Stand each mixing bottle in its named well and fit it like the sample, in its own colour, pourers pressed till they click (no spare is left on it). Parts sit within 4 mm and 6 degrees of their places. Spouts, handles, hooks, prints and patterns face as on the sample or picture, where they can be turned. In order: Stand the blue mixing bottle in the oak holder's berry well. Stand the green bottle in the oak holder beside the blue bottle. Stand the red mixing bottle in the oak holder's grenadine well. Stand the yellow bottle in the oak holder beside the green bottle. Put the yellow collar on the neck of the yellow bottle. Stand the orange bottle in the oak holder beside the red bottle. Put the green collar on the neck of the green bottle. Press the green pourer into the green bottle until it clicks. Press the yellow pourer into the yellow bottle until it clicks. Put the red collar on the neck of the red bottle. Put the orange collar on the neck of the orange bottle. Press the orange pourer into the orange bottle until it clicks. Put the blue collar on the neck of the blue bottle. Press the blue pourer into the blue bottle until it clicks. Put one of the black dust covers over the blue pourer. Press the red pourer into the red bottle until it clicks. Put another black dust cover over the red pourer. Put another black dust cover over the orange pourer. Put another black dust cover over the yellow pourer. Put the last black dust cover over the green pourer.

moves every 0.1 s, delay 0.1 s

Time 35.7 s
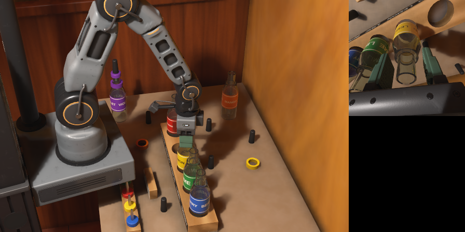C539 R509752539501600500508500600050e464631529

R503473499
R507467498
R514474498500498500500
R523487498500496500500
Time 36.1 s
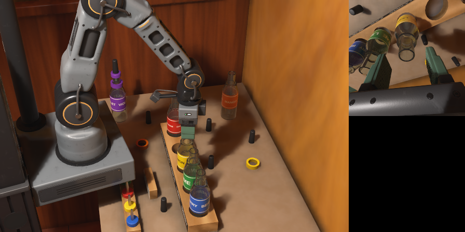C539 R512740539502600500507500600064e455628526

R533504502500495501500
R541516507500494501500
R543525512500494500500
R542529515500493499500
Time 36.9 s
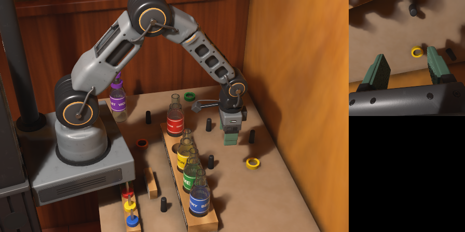C539 R543757547500600500490500600064e484643533

R539536511500495499500
R537538510500495499500
R532540509500496499500
R524538508
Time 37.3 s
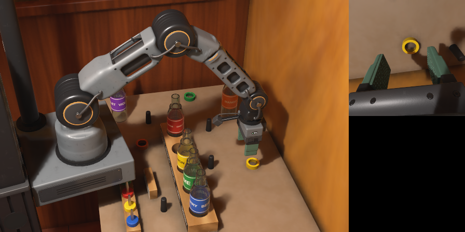C539 R560774551500600500482500598064e501665537

R514531505500499499500
R506521502
R502510500
R500503500
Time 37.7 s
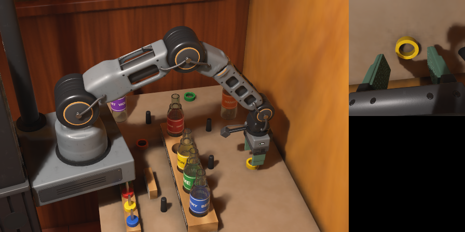C539 R564783553501600500481500598064e505673538

hold
hold
R500507500
R500514500
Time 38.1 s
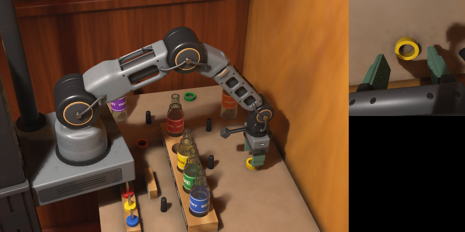C539 R564784553501600500481500598064e505675539

R500517500
R500515501500500500486
R499512500
R500508500
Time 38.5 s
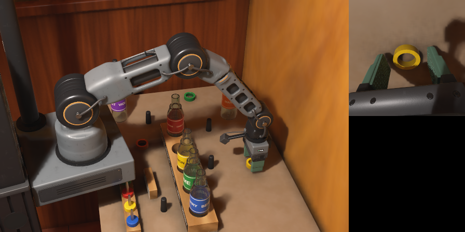C539 R564791553501600500481500598064e507679539

hold
R500501500
R500500500500500500488
hold
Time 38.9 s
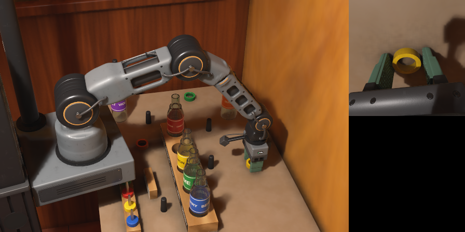C539 R564792553501600500481500598046e507680539

hold
hold
R500500500500500500494
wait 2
R500493500
R499485500
R494473499
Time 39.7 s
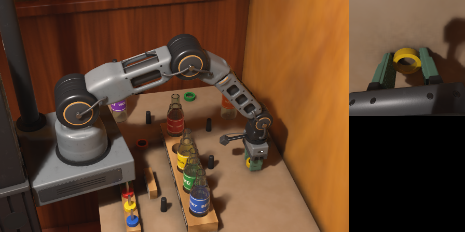C539 R564789553501600500481500598042e506678539

R488464497
R481458495
R474457493
R469459492
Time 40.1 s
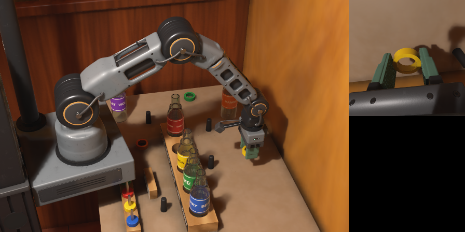C539 R558775551502600500481500598042e501666538

R466461492
R465463491
R463465491
R462466490
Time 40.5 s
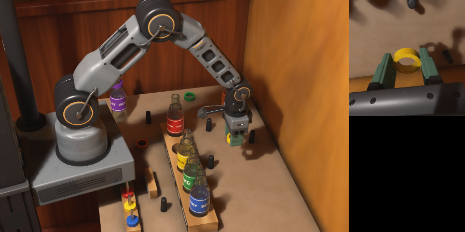C539 R542757547502600500481500598042e485644534

R461466490
R460468489
R459470489
R459473490
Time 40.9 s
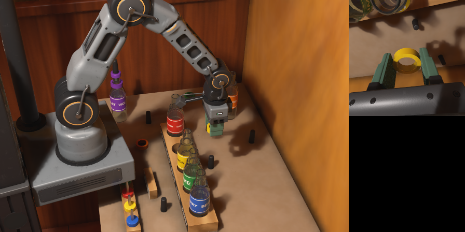C539 R527745543502600500481500598042e472635530

R460477491
R466487493
R475498495
R486508497
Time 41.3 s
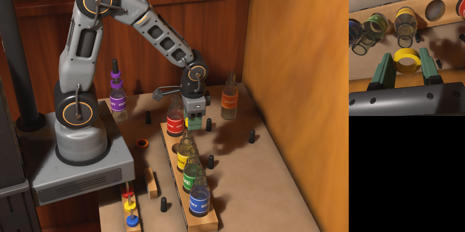C539 R511737539501600500481500598042e452627526

R494512499
R498508500
hold
hold
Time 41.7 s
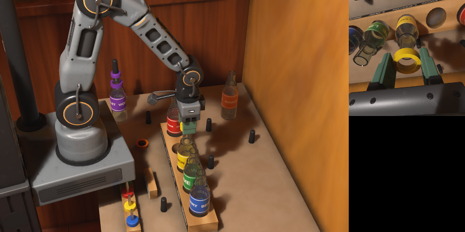C539 R509740539501600500481500598042e454627526

R500500500
R500501500
R500504499
R500508499
R500514499
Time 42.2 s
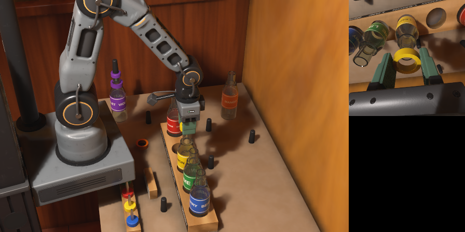C539 R509741539501600500481500598042e454627526

R500519500
R500521500
R500520500
R500516500
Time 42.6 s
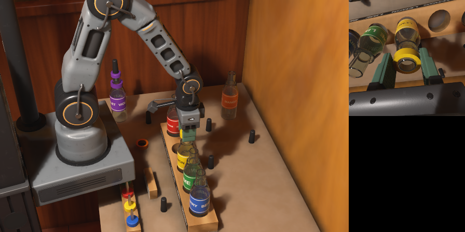C539 R509749539501600500481500598042e463630528

R500511500500500500522
hold
hold
hold
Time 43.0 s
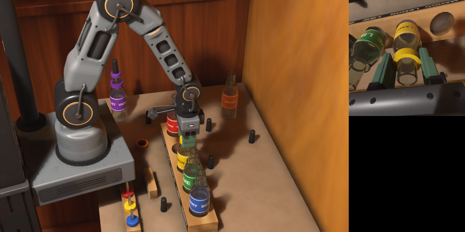C539 R509753539501600500481500598042e465631529

hold
hold
hold
hold
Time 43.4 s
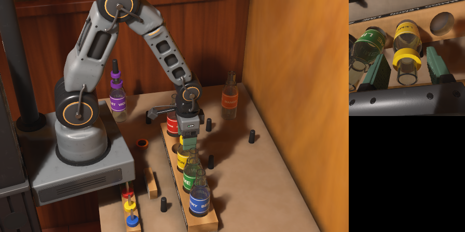C539 R509753539501600500481500598064e465631529

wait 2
R500493500
R500483501
R502469502
R506459505500501500500
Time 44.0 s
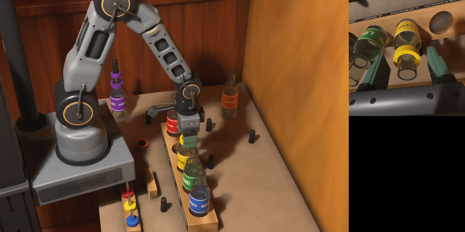C539 R509750539501600500481500598064e462630528

R512462512500503500500
R518472521500506500486
R525485532500508500500
R528495542500509500500
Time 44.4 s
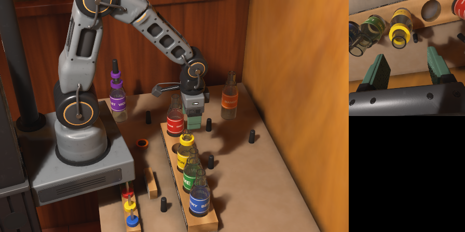C539 R515734546501600500487500599064e455628528

R527501548501509500500
R524502551501509500500
R522502552501510500500
R522502552500510500500
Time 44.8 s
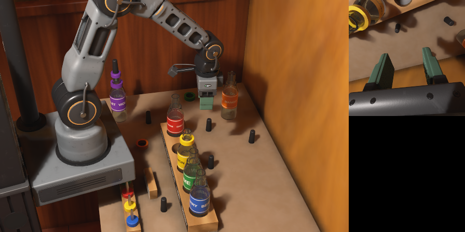C539 R524734563501600500499500600050e463631535

R522502552500511500500
R523503552501511499500
R525503552501510499500
R526502550501510500500
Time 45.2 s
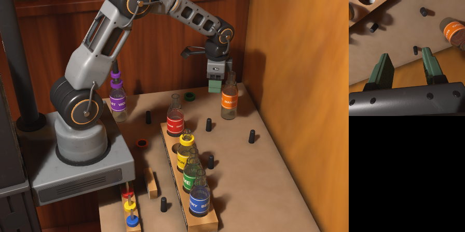C539 R534735588501600500516500599050e475642550

R526501550501509500500
R525502549500508500500
R522508544500507499500
R519514537501506499500
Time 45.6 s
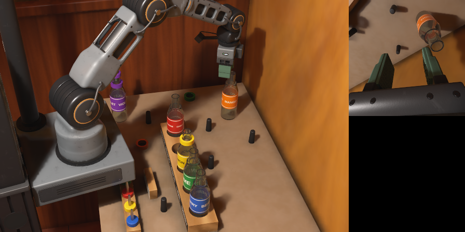C539 R545735609500600500528500596050e484657561

R513517523
R506516510
R502510502
hold
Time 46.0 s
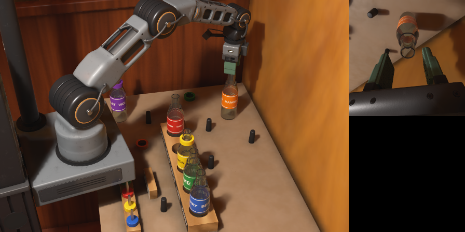C539 R549741618501600501532499595050e487665566

R501500500500500500500
hold
hold
R500510500
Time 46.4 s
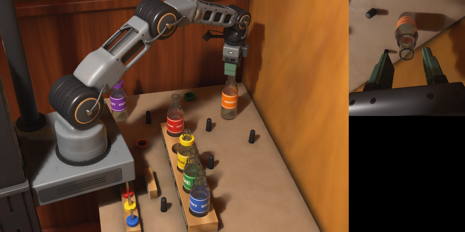C539 R549742618501600501532499595050e487665566

R500520500
R500525499
R500522500500500500486
R500517499
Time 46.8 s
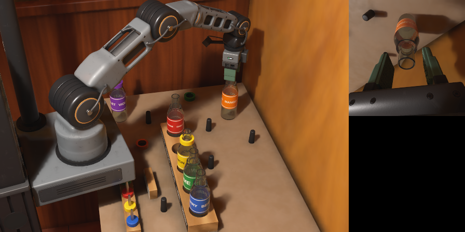C539 R549749618501600501532499595050e488668567

R500511500
R500505500
hold
hold
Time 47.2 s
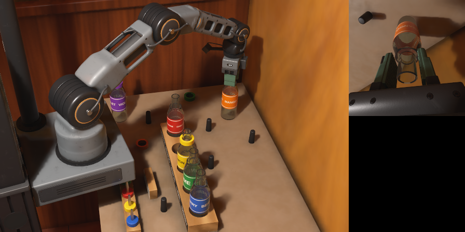C539 R549754618501600501532499595036e489671567

R500500500500500500464
hold
hold
hold
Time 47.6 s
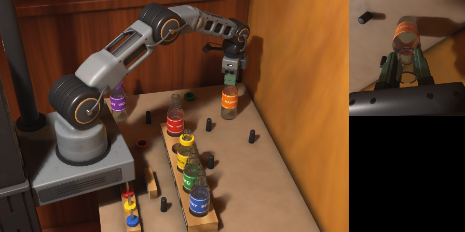C539 R549754618501600501532499595027e489671567

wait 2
R500493500
R499484498
R495471493500497500500
R488463485500494500500
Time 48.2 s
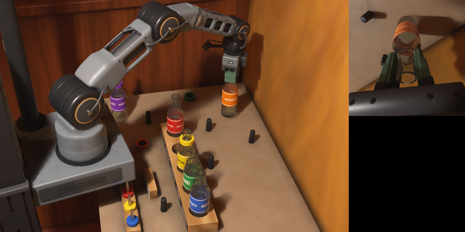C539 R548748617501600500531499595027e488666566

R480463475500490500500
R474469466500487500500
R470478461500485500500
R469484459500483500500
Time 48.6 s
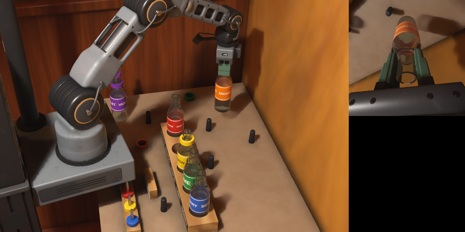C539 R540736606501600501517499599027e481652559

R469491459500482501500
R471495460499482501500
R475498460499482500500
R478499460500482500500
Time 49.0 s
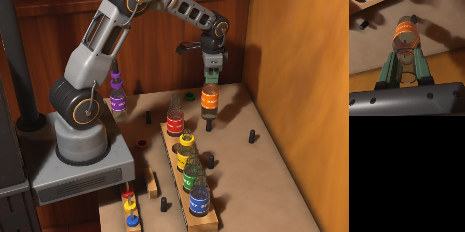C539 R527733587501600501487499599027e468636545

R479499459500482500500
R478500459499482500500
R472500461499482500500
R467501465500483501500
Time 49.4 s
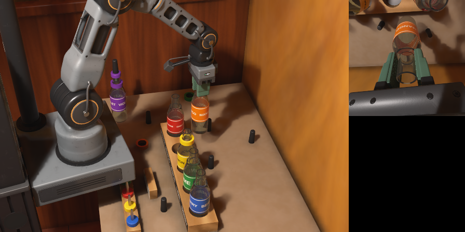C539 R517733570502600501462500592027e459630536

R466506473500485501500
R471511482499489500500
R481515491499494500500
R491514496
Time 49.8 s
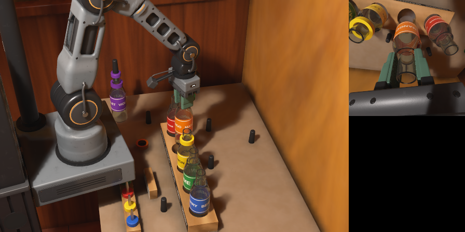C539 R505737561502600501447500585027e452627532

R498509499
R500503500
hold
hold
R500503500
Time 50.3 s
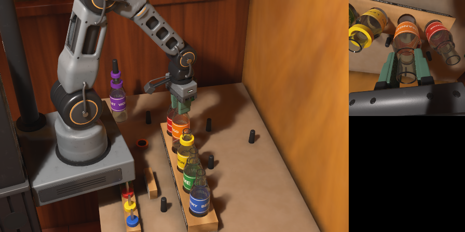C539 R505740561501600501447500585027e454628533

R500508500
R500513500
R500517500
R500520500
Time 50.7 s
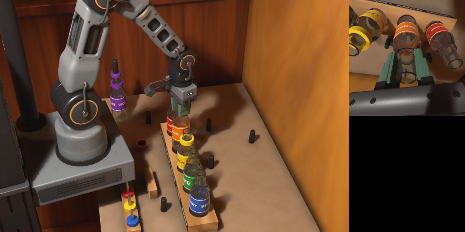C539 R505744561501600501447500585027e458629535

R500520500
R500515500
R500510500500500500523
R500504500
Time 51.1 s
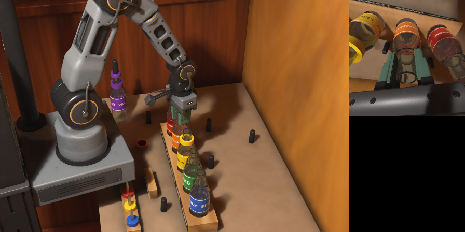C539 R505752561501600501447500585027e463632538

R500501500
hold
hold
hold
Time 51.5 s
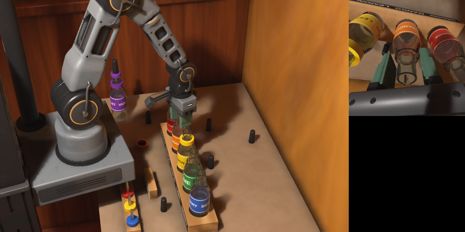C539 R505753561501600501447500585046e463632538

hold
hold
hold
R500492500500500500514
R501484500
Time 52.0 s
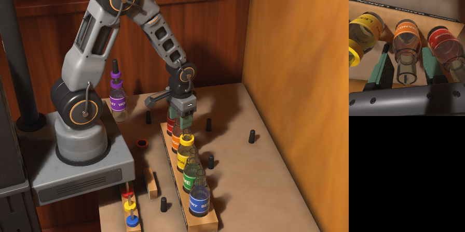C539 R505752561501600500447500585050e463632538

R503472502
R508465506
R515468514500501500500
R522479522500502500500
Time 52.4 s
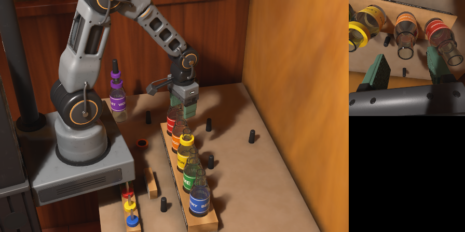C539 R507740563501600501447500585064e456629534

R525495533500503501500
R525507542500503500500
R518515547500503500500
R510520549500504500500
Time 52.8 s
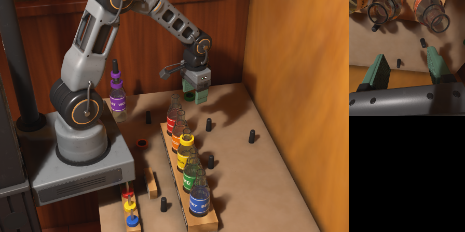C539 R517739578501600500451500587064e462632540

R503523549500504500500
R500525550501503500500
R499526549501503499500
R499527548501504499500
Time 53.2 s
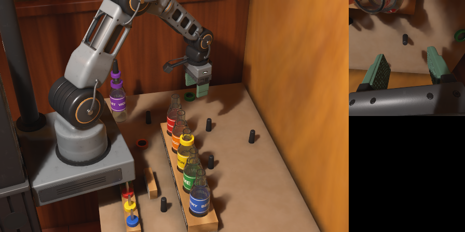C539 R518748599500600500455500589064e470641554

R499528548501504500500
R499529548501503500500
R498529547500503500500
R497529547500503500500
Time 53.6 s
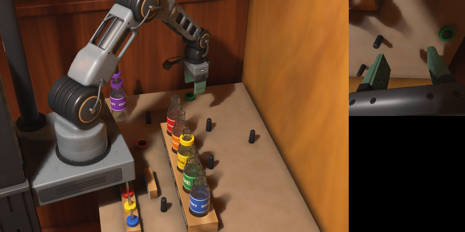C539 R517761621500600500460500592064e475657571

R496530546501503500500
R496531545
R495533540501502499500
R495534533
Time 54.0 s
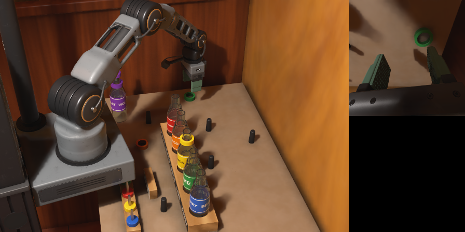C539 R515772638500600500463500593064e476671580

R497529520
R499521509
R500511502
hold
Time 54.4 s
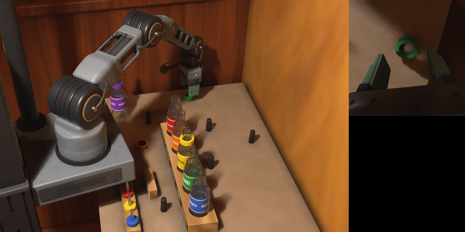C539 R514783645501600501464500593064e476685586

hold
hold
R501507500
R501513500
R500517499
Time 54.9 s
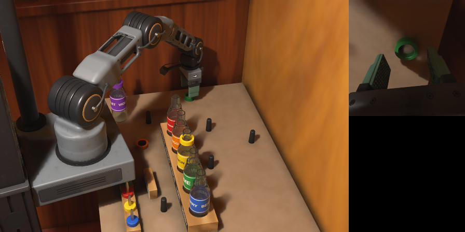C539 R514784645501600501464499593064e476686586

R500516500500500500486
R500513500
R500508500
hold
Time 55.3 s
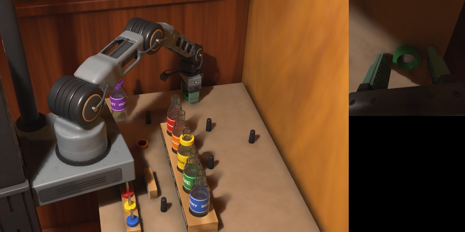C539 R514791645501600501464499593059e477692587

hold
R500500500500500500488
hold
hold
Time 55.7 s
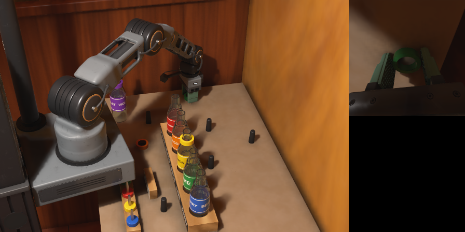C539 R514792645501600501464499593042e477692587

hold
R500500500500500500495
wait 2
R500493500
R500485498
R501472490
R501464481500501500500
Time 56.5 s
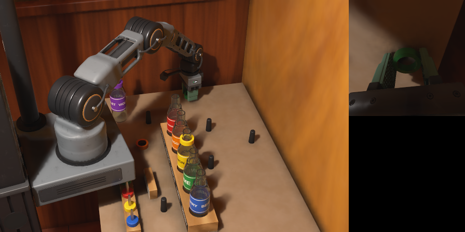C539 R514788645501600501464499593042e476686586

R502461471
R501464463499502501500
R501467458
R502468455
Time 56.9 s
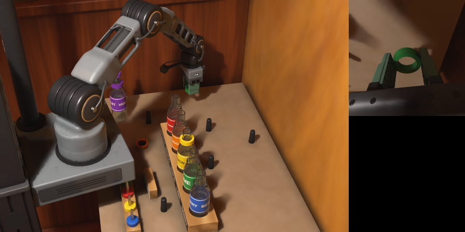C539 R515772632501600501466499594042e476666577

R502470454500502500500
R503472454
R503473454499502500500
R503473453499502500500
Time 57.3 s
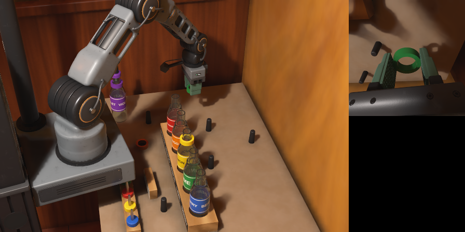C539 R516760613501600502468499595042e474650564

R503474453499502500500
R503476452499502501500
R503477451499502501500
R502478451500503500500
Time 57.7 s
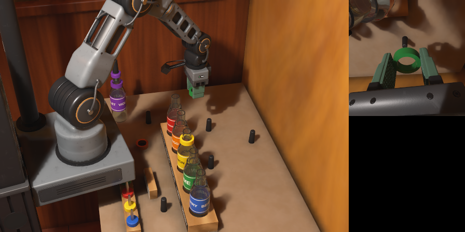C539 R517749593501600501471499596042e470639551

R501481450500503500500
R500483449499502500500
R499485448499502500500
R498487448499503500500
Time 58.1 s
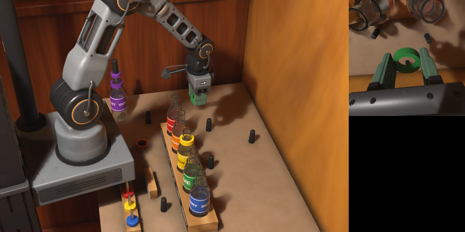C539 R518742574501600501474499597042e465634541

R498489447
R497491447499502500500
R496492446500502500500
R495493446500502500500
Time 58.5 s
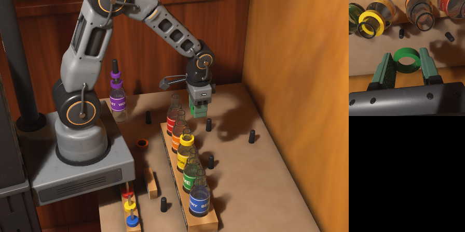C539 R517737552502600501477500597042e458629531

R494495446499502501500
R494497448499502501500
R494503452
R495510459499501500500
